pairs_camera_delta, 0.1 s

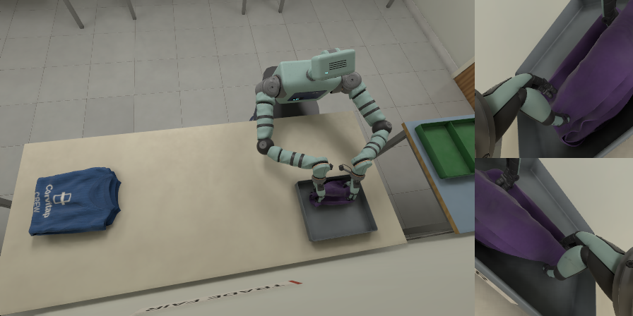R 410 190 1239, -7 39 92, 21 91 -37, 24, tips 14 26 103, 17 61 105, 3 64 104. L 577 180 1254, -7 38 92, -10 -92 37, 47, tips 13 -10 105, 18 -71 106, 4 -70 105. Base. Camera 1202, 6 -40 -92

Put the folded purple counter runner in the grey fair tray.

R: position x=-1 y=-2 z=+2 rotation rx=+0.3 ry=+0.0 rz=+0.0 grip=+27 thumb thumb_x=-1 thumb_y=-20 thumb_z=+2 index index_x=+0 index_y=+11 index_z=+1 middle middle_x=+0 middle_y=+8 middle_z=+1 | L: position x=+0 y=+0 z=+2 rotation rx=+0.1 ry=+0.1 rz=+0.0 grip=-1 thumb thumb_x=+0 thumb_y=+0 thumb_z=+0 index index_x=+0 index_y=+1 index_z=+0 middle middle_x=+0 middle_y=+0 middle_z=+0 | base forward=+0 left=+0 turn_left=+0.0
